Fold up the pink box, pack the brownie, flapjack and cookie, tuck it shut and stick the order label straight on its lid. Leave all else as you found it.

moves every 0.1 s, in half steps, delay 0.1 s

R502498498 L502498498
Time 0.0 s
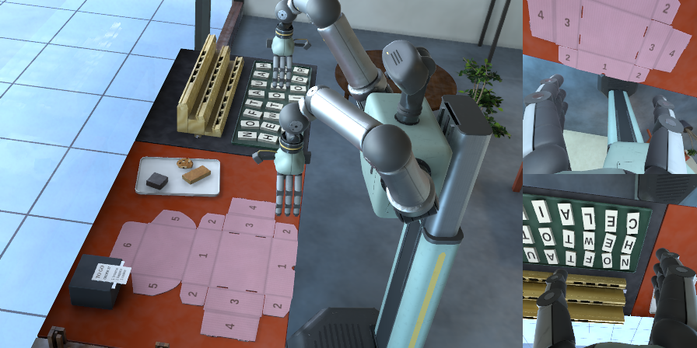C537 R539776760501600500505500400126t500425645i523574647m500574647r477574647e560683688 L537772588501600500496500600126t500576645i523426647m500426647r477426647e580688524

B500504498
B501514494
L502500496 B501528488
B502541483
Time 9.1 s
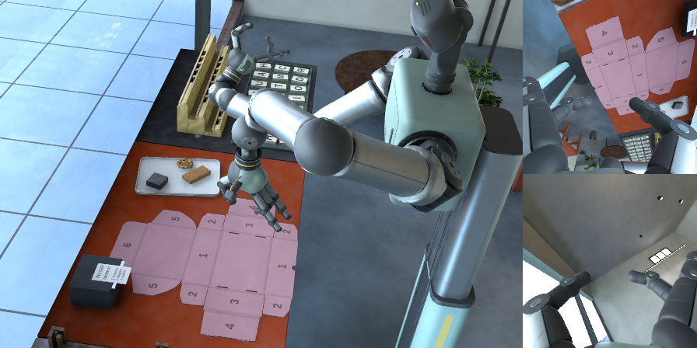C537 R514721718536413533592538501050t500464632i523603629m500532631r477603629e554760635 L509756546503599510409499540050t500535632i523400632m500468631r477400632e538656474

R466524451560478451500t500502497 L484536498500462496500t500498498
R461534441560474451500t500502502i500499501m500494498r500499501e586544591 L484538500500462496500t500498503i500499499m500506498r500499499
R460538435558470453500t500499502i500500499m500501500r500500499 L484538498500464496500t500501502i500497498m500500499r500497498
R456540432554468452500t500500499i500500499m500501500r500500499 L482538498500464498500t500500498i500496496m500499500r500496496
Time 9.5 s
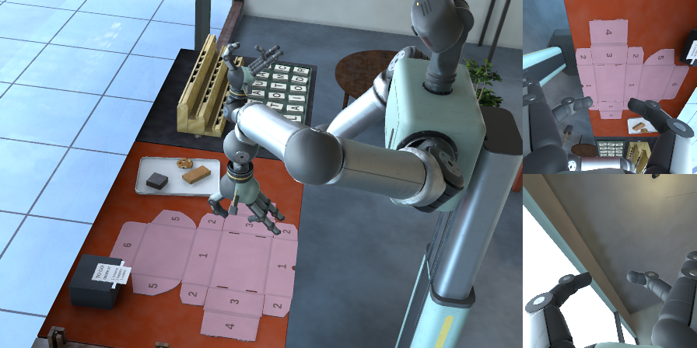C537 R506728706504400500596504527046t500466632i523602630m500529630r477602630e573771653 L505763546504599511401502517046t500534632i523400632m500471630r477400632e534662475

R452540430553468448500i500501499m500503501r500501499 L482538498500462498500i500497497r500497497
R448534431553470444500 L484538500500462496500
R445528435555476444500 L484538500500464496500
R445528439559482445500 L484538498498464496500
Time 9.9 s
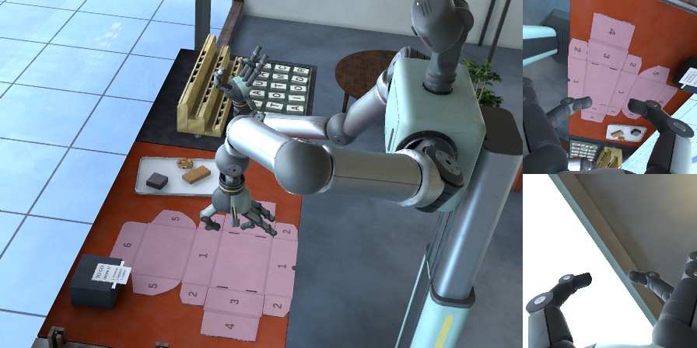C537 R493738690471413461580455540048t500466629i523603628m500532631r477603628e588769674 L501772547503599512401505488048t500534629i523397629m500469630r477397629e530669476

R448532443561488447500 L484538498498462496500
R458536451562490451500 L484536498500462498500e486524512
R469542456566492456500 L482536498500464498500
R480550463566492458500 L484536496500464496500
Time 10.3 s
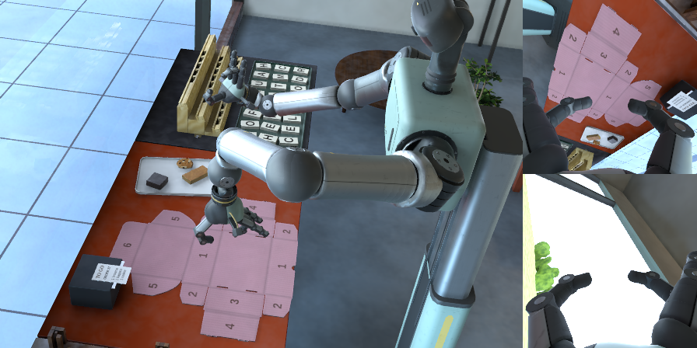C537 R483748678451453426553417517048t500466629i523603629m500532631r477603629e594748699 L497780547503599512408507461048t500534629i523397629m500469630r477397629e527674478

R490562469568492456500e503366575 L484538496498464496500
R502574468568488456500e496378552 L482538496498464498500
R513584461566486454500e476400531 L484536498498464498500
R520592450562484451500e456426513 L484538498498462498500
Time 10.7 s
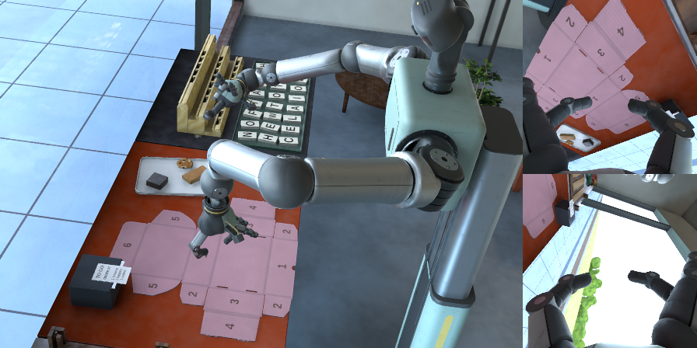C537 R483766670452508413525406478048t500466629i523603629m500532631r477603629e593724711 L493789547503599511423509437048t500534629i523397629m500469630r477397629e524681480

R525598430557480448500e434444494 L482538498500462498500
R525600412555478448500 L482538498500462496500
R522596402552478450500 L482538498498462496500
R523590392554480452500 L484538498498462498500
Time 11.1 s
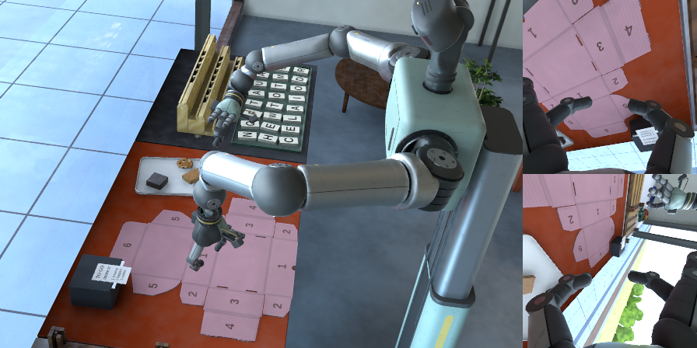C537 R488789653477555420498417444048t500466629i523603629m500532631r477603629e578716707 L489797547503599511444511418048t500534629i523397629m500469630r477397629e522688483

R522584386558484457500 L484538498498462498500
R519574394567488466500 L484538498498462498500
R514564403574490475500 L484538498498462498500
R504546434578496491500 L484538498498464498500
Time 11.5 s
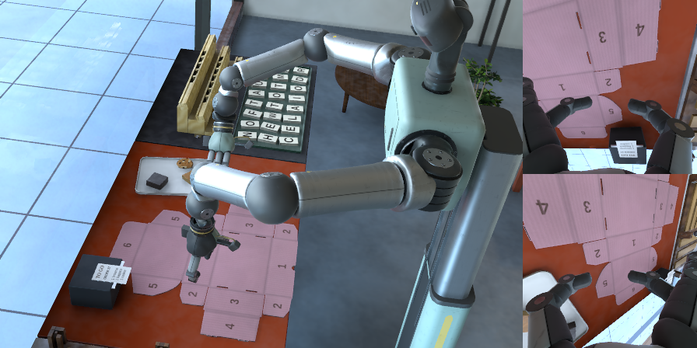C537 R492807631502589454488455412048t500466629i523603629m500532631r477603629e556714691 L485806547502599510470510405048t500534629i523397629m500469630r477397629e520695486

R495534461578500505500e409476400 L486540498498464498500
R492544485553502509500e441496422 L492554499498474500500e493538527
R497568496 L498574500e492544531
R503588504504500500500 L500586500
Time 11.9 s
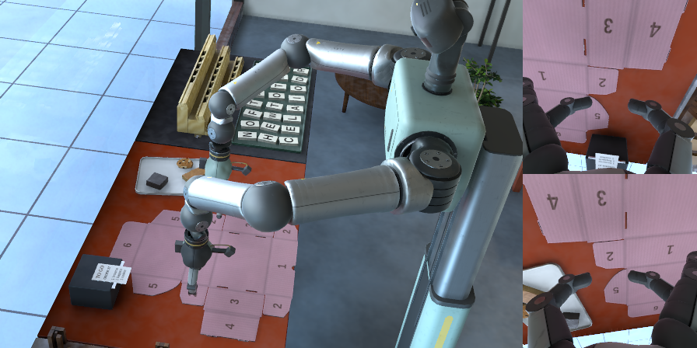C537 R491821627499600492488492401048t500466629i523603629m500532631r477603629e544715676 L482821546502600509489509401048t500534629i523397629m500469630r477397629e519703490

R502588504 L502586502
R502556500 L502556500
R502520498 L504520498
hold
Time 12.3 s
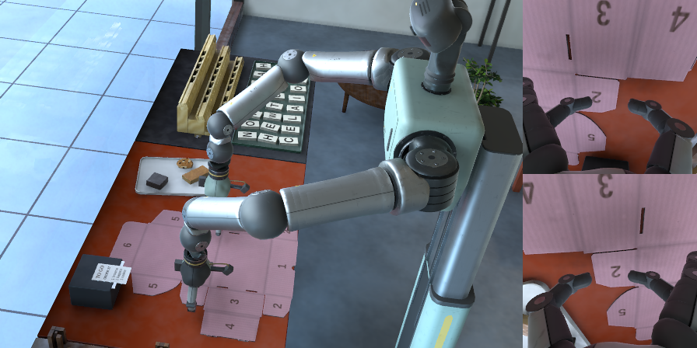C537 R491831627499600492489492401048t500466629i523603629m500532631r477603629e543722672 L482832547501600509489509401048t500534629i523397629m500469630r477397629e519712494

hold
hold
hold
hold
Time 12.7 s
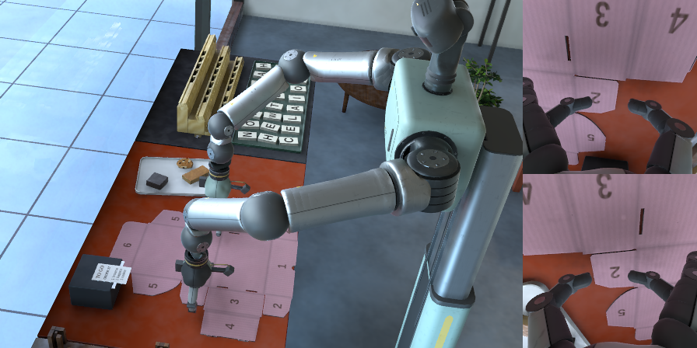C537 R491831627499600492489491401048t500466629i523603629m500532631r477603629e543722672 L483831547501600509489509401048t500534629i523397629m500469630r477397629e519712494

R502496500 L502496500
hold
hold
hold
